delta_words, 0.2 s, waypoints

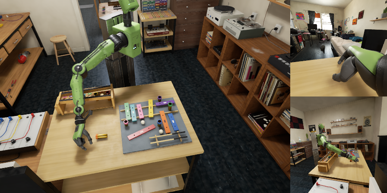R -382 935 588, 46 79 -41, -36 -26 -90, 25, tips 15 19 124, 15 74 126, 6 43 74, -10 40 66. Base. Camera 981, -2 68 74, 100 3 0

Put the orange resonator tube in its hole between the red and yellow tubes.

R away 40 tipaway 7 ccw 16 tipright 4 open 1t500500500i500500500m500500500r500501500 B500500500
